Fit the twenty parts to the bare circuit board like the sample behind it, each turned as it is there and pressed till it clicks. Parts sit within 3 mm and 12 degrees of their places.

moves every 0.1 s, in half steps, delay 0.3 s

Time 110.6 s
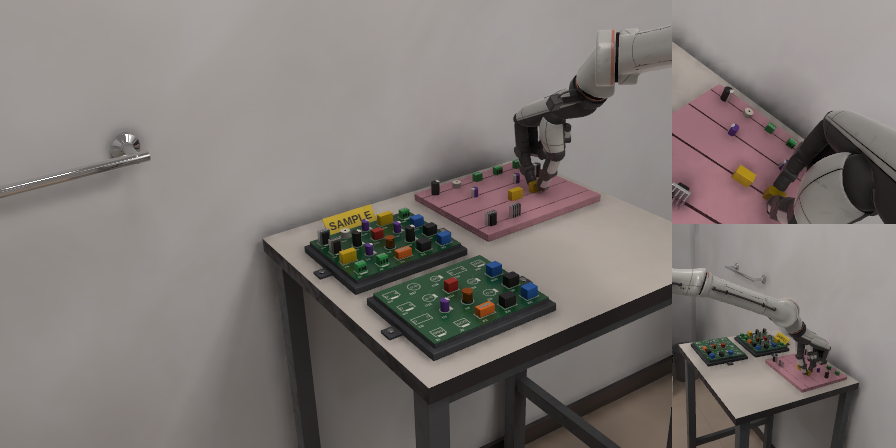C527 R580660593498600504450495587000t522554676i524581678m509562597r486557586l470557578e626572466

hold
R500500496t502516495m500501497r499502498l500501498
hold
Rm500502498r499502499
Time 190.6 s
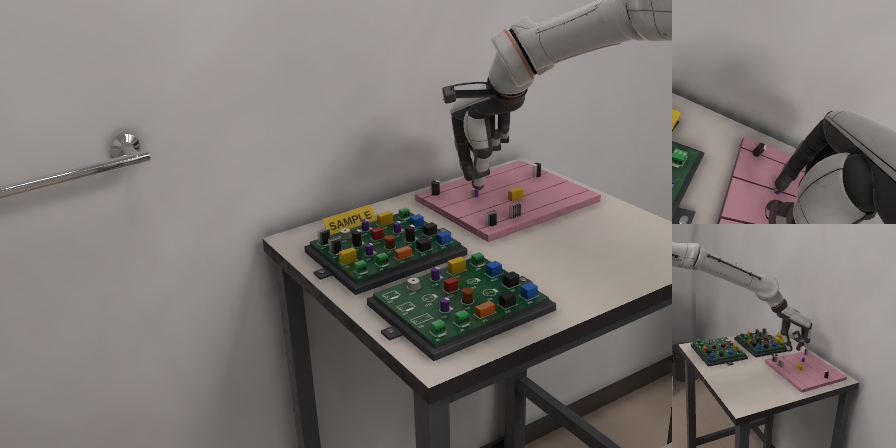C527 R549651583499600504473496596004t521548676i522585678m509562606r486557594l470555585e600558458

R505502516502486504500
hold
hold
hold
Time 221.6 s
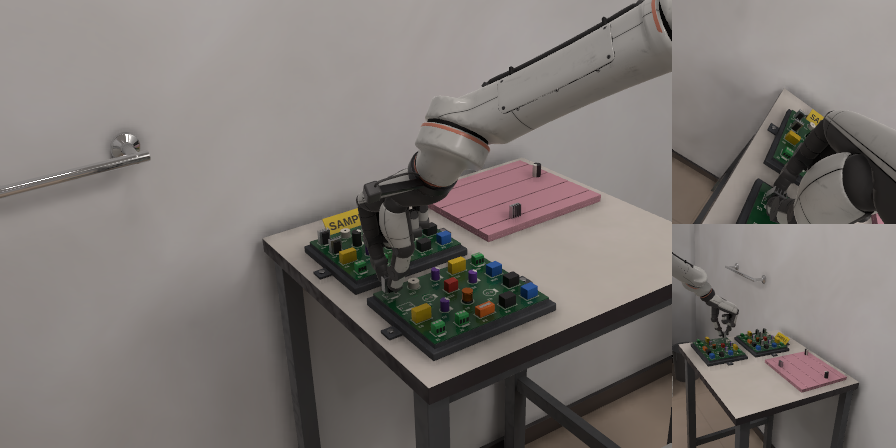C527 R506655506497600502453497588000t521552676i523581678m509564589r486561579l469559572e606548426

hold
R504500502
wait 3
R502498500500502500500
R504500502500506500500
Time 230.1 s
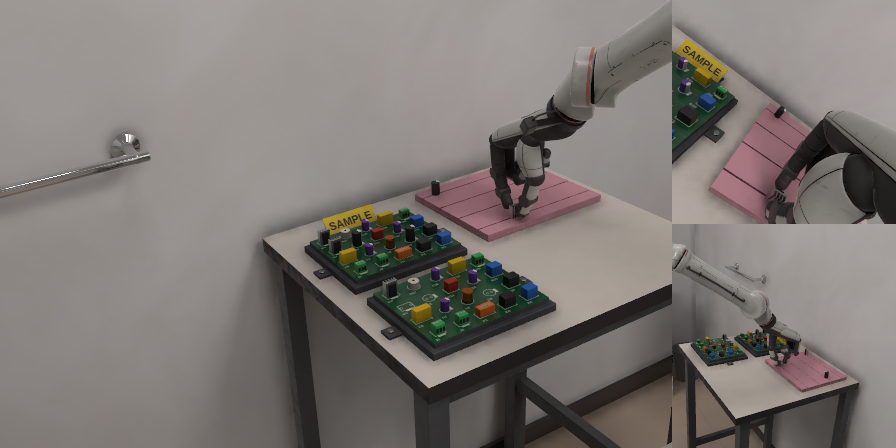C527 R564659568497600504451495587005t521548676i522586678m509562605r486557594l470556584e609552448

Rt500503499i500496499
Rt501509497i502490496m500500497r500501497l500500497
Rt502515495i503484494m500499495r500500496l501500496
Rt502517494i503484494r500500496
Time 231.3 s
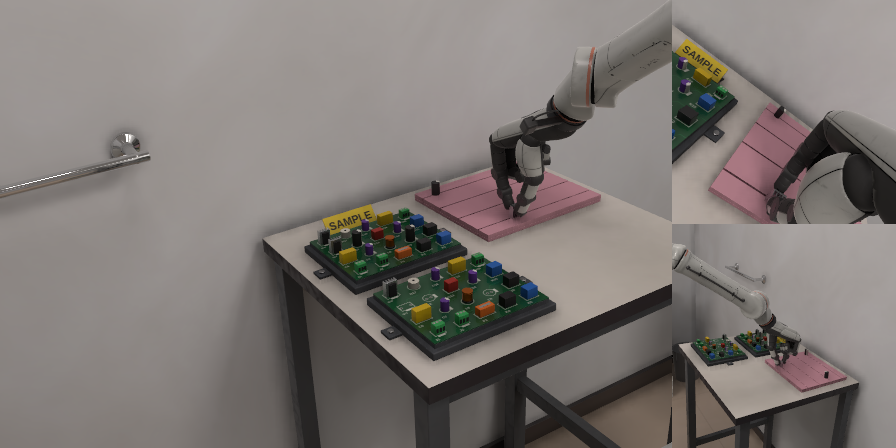C527 R564659568497600504451495587000t522552676i523581678m509562596r486557586l470557577e609552448

R500450492500510500500m500501497r499501498
R497446486500518500500m500502498r499502499l500501499
R495462480500526500500
R495486476500530498500
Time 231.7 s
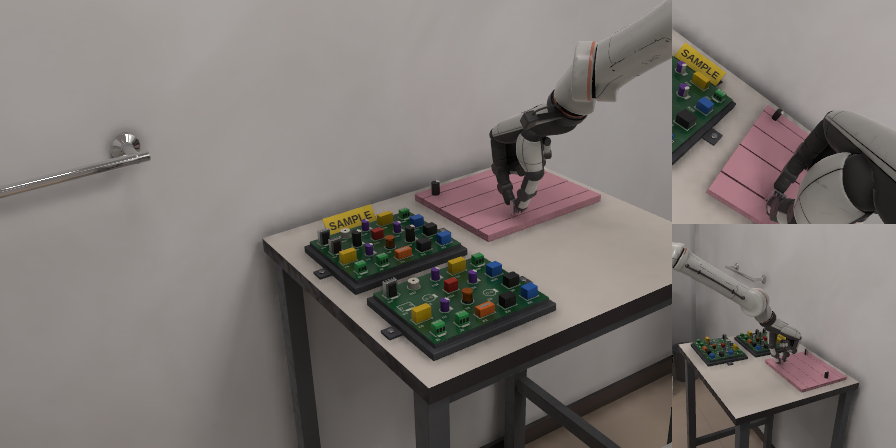C527 R564656568497600504451495587000t522552676i523581678m510562591r486558581l469559573e609552446

R493496476500532498500r500502499
R493496478500532500500
R493498476498534500500
R491498472498538498500
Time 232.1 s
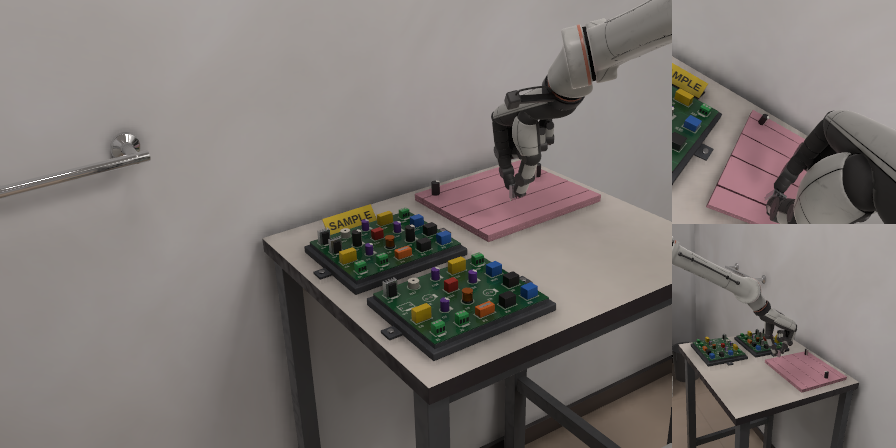C527 R563648564498600505468495595000t522552676i523581678m510564589r486560580l469560572e610550439

R491498472500540498500
R491500470500542498500
R486502463498552498500
R482500455500564498500
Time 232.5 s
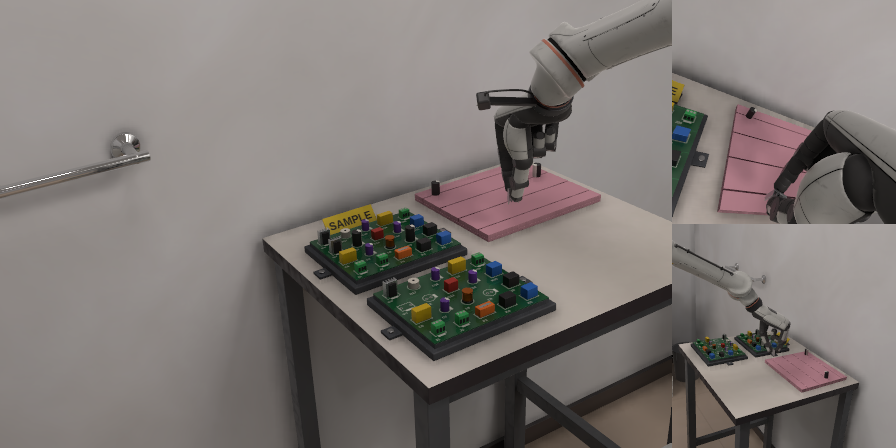C527 R561648559498600505493495600000t522552676i523581678m510564589r486561579l469560572e609549435

R480500451500570498500
R478500451498572498500
R476502451496572498500
R474504449496570498500
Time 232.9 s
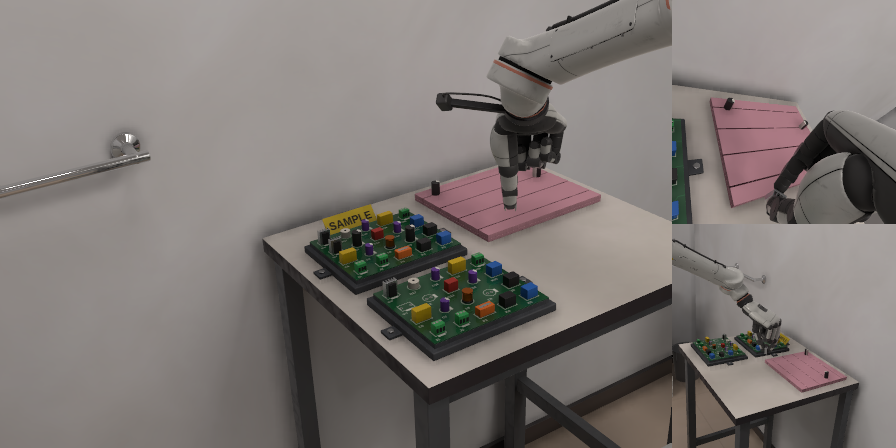C527 R559648552500600506532495595000t522552676i523581678m510564589r486561579l469560572e606549434

R471504447496570498500
R472502449494568498500
R470502449494570500500
R465504448496572500500
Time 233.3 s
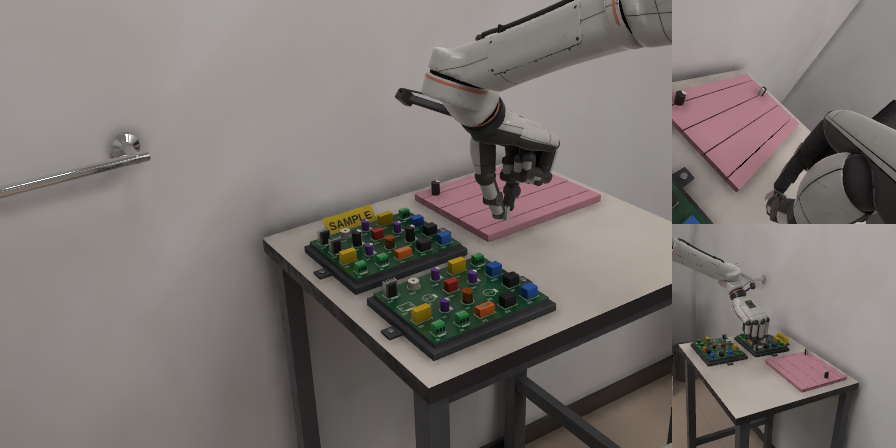C527 R553647542502600506576494564000t522552676i523581678m510564589r486561579l469560572e597552440

R463504448496570500500
R461504446494570500500
R457502444494570502500
R453502442496570502500
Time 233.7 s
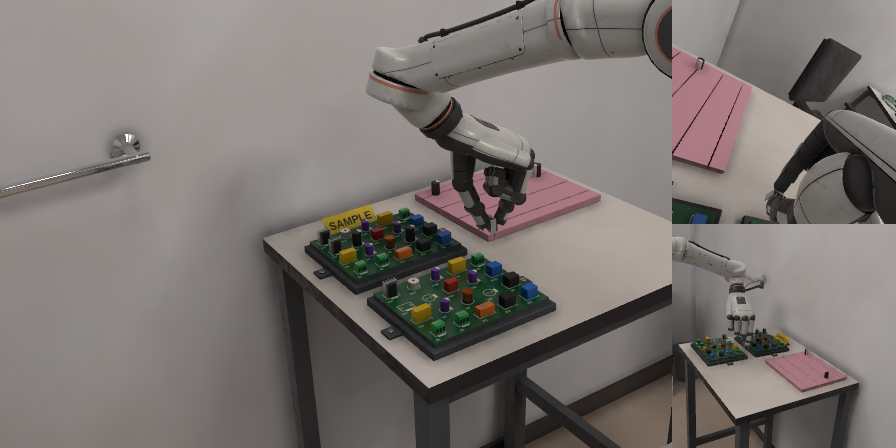C527 R547647531504600504598495517000t522552676i523581678m510564589r486561579l469560572e585558449

R449502442496570502500
R443502439496570502500
R435502435496570504500
R425502434496568504500
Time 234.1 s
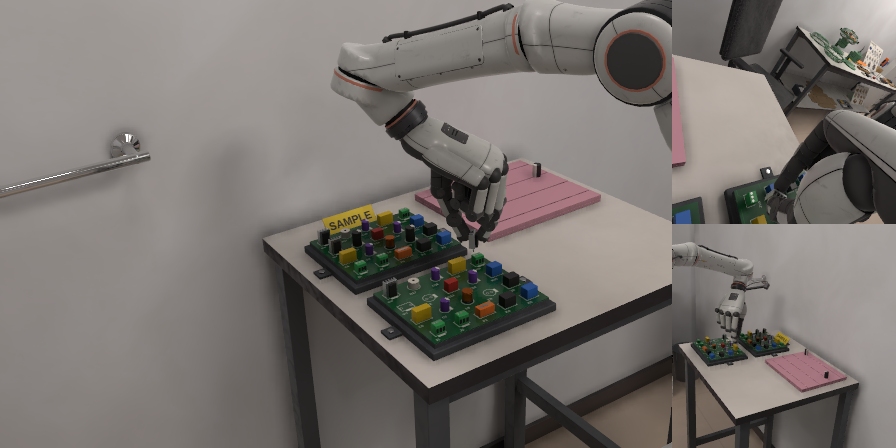C527 R537647520505600502594496465000t522552676i523581678m510564589r486561579l469560572e576566456

R423502438496556504500
R429506445496542504500
R448520460496524504500
R469530477498510506500
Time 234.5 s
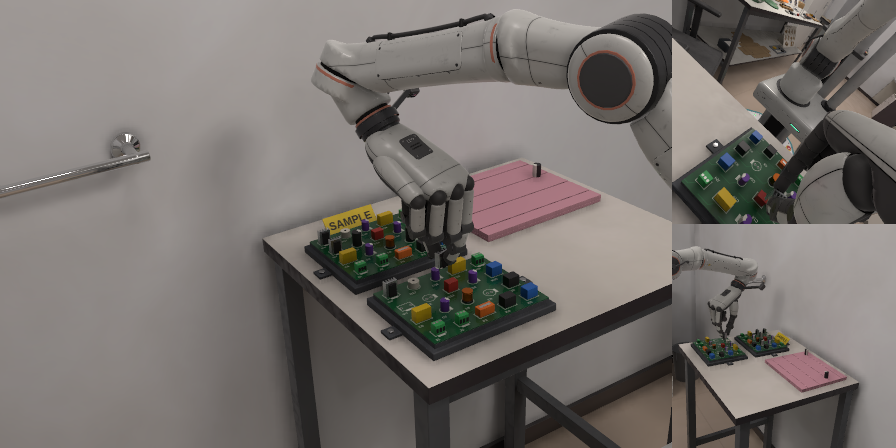C527 R523648507505600499564496423000t522552676i523581678m510564589r486561579l469560572e570571460

R485530489
R498520496
R502510498
R502502500498500502500
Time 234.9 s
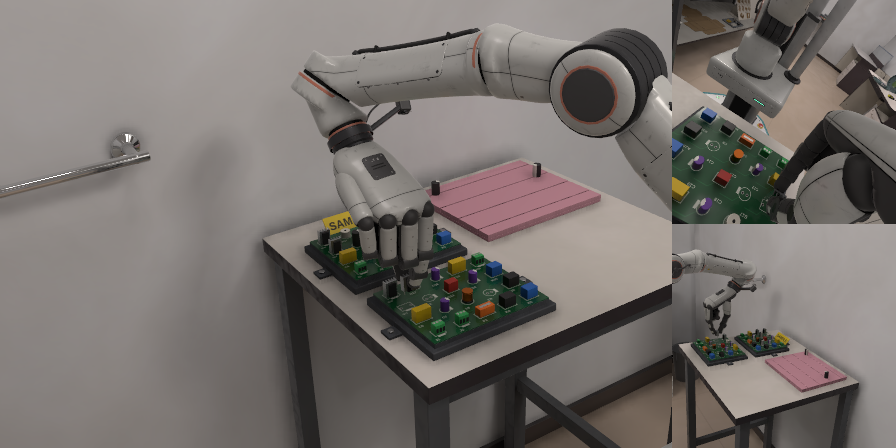C527 R511652498505600498546496411000t522552676i523581678m510564589r486561579l469560572e567574460

hold
hold
R502500498
hold
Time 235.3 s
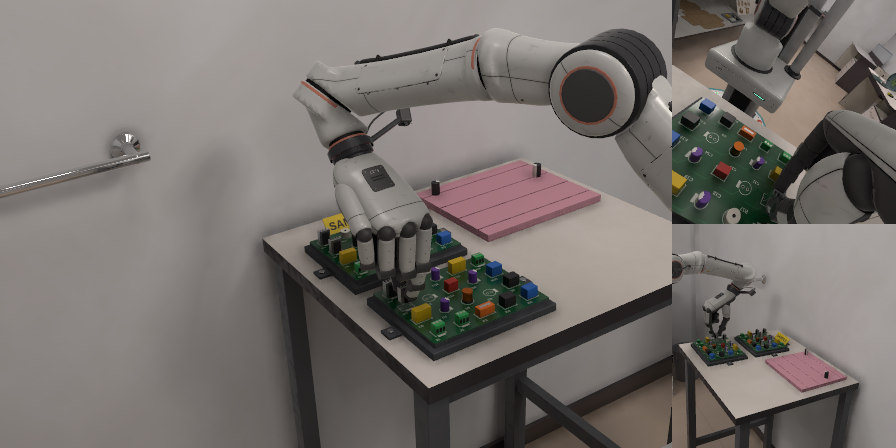C527 R511655498504600498546496411000t522552676i523581678m510564589r486561579l469560572e566575461

hold
R502498498
R502500498
R502504498
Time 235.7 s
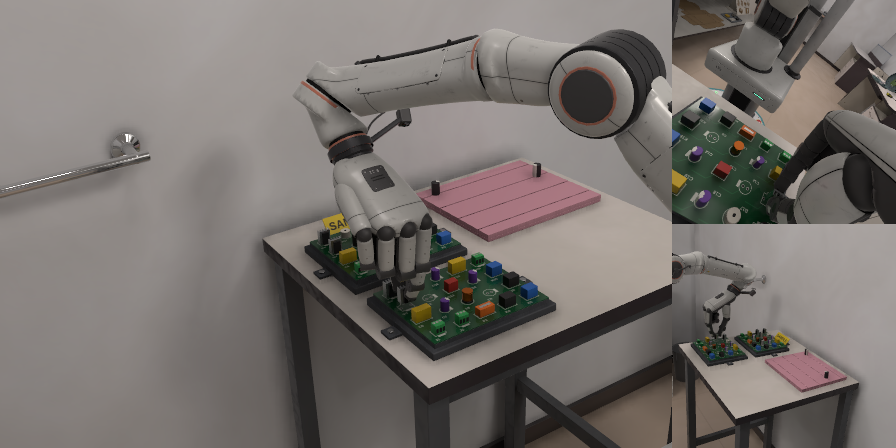C527 R511655498503600497546496411000t522552676i523581678m510564589r486561579l469560572e566575461

R502504500
R502504500
R502502500
R502504500
hold
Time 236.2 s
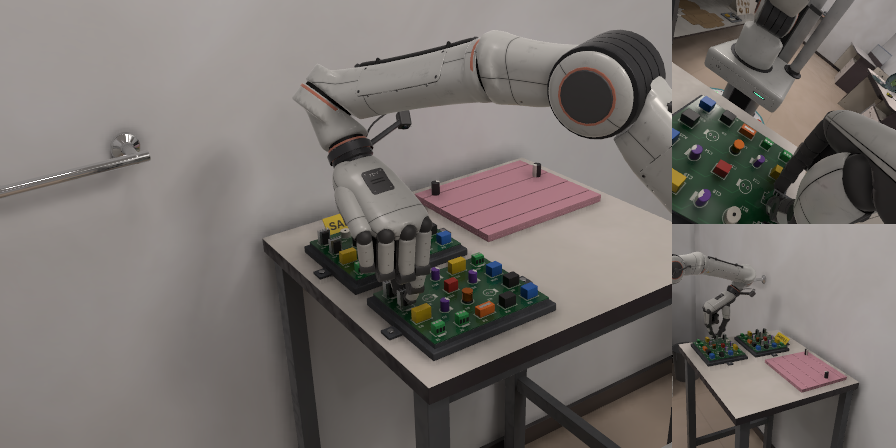C527 R510656498503600497546496411000t522552676i523581678m510564589r486561579l469560572e566575461

hold
hold
hold
hold
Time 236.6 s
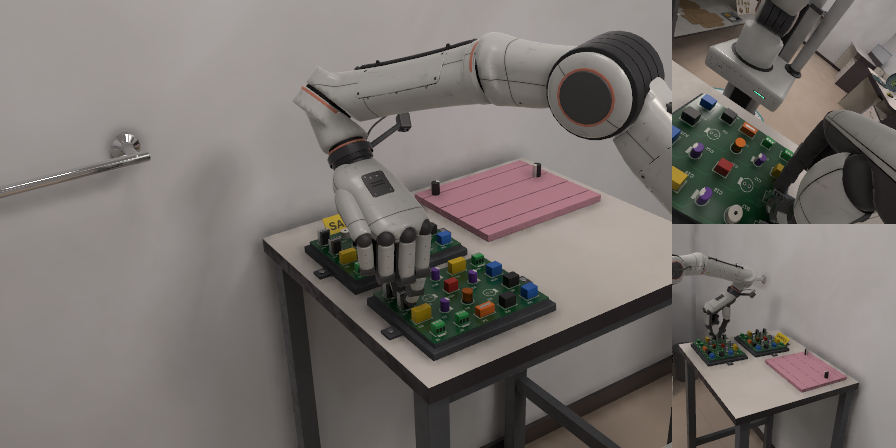C527 R510657498503600497546496411000t522552676i523581678m510564589r486561579l469560572e566575461

R504498500
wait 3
Rt504528490i505473489m500500501r500499501l501499501
Rt506542480i509459479
R502502500t506545478i509456477
R502508500i509456476r499501499
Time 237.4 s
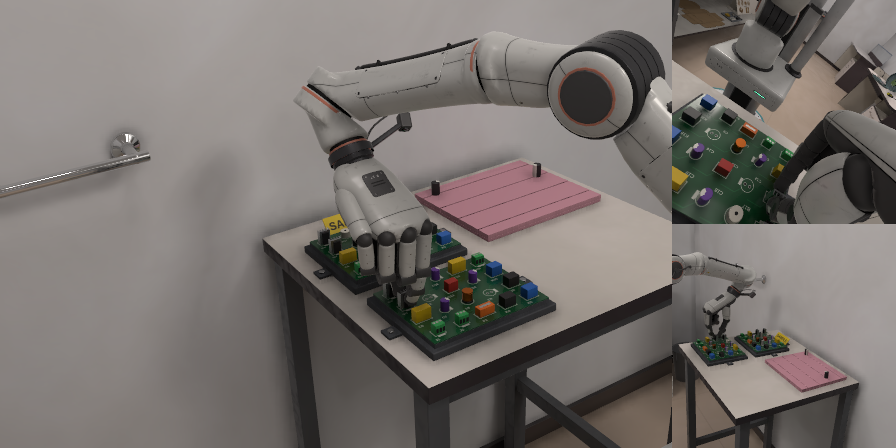C527 R511657498503600497546496411000t522552676i523581678m510564589r486561579l469560572e566575461

R502512500m500500499l500501499
R502516500i509455476
R502520502
R502524502
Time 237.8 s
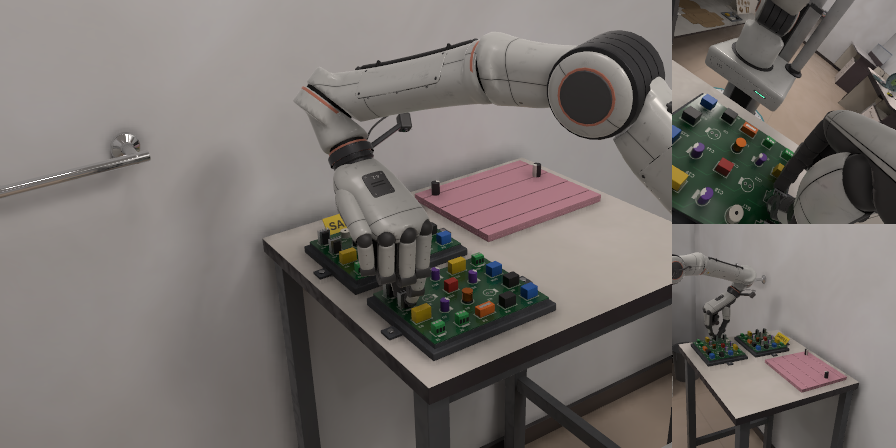C527 R511657498503600497546496411000t522554676i523581678m510564590r486560580l469559573e566575461

R502528502
R502532502
hold
hold
R502522500
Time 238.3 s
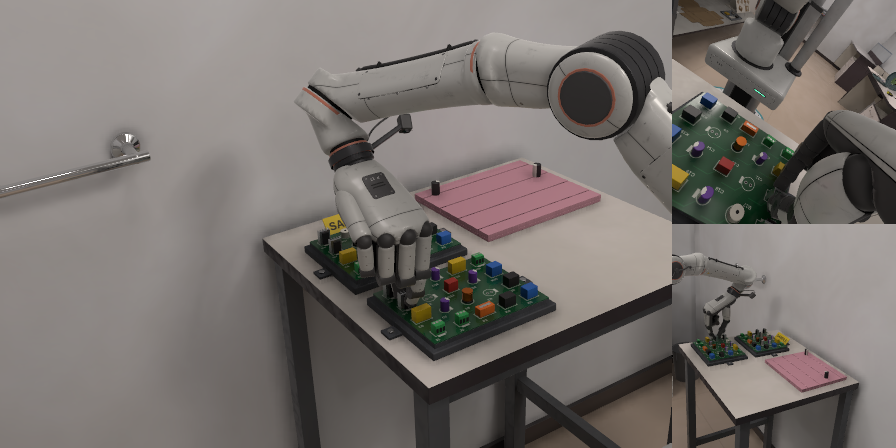C527 R510658498503600497546496411000t522555675i523581678m510564589r485561580l469560572e566575461

R504510500
R504500498
R504492498
R504490498
hold
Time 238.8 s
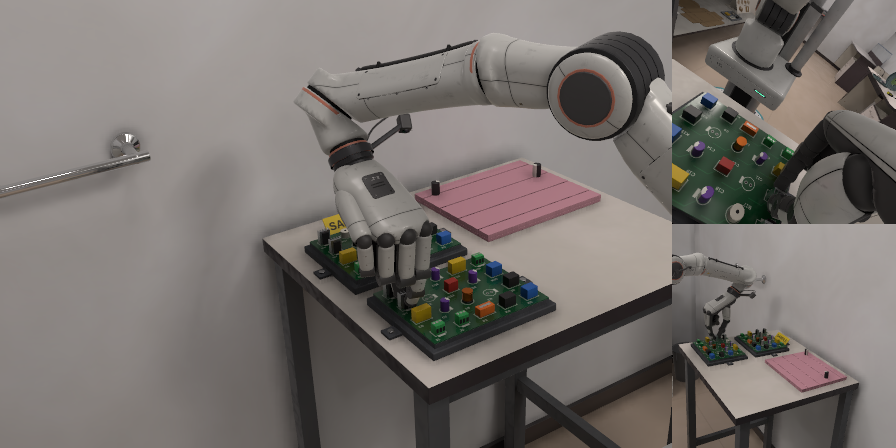C527 R510658498503600497546496411000t522555675i523582678m510564589r485561580l469560572e566575461

hold
R504494498t503523491i504475490
Rt500501500i500500501
Rt500499500i500501500
Rt500499500i500502500
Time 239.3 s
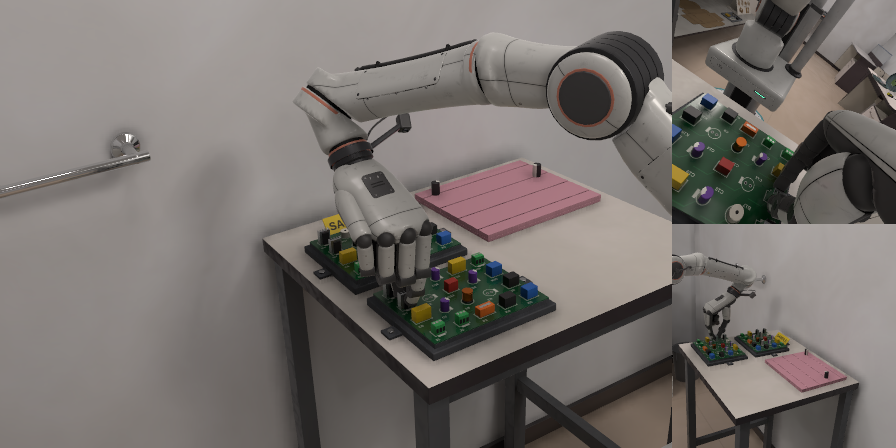C527 R510658498503600497546496411000t522555675i523581678m510564589r485561580l469560572e566575461

Rt501499499i500502499
Rt501499499i500503499
R502496500i500502500
R504480500i500499500
